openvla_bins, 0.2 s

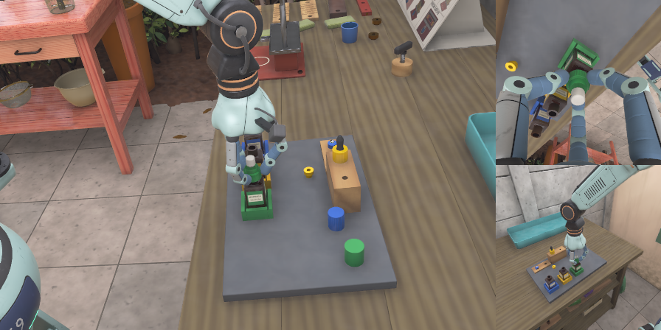R 5 7 814, 12 79 61, -99 13 3, 24, tips 0 -21 146, 17 10 146, -16 9 146. Camera 1423, -12 -79 -60

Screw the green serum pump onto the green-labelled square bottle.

128 128 128 129 136 134 15 128 128 128 127 128 128 129 127 128
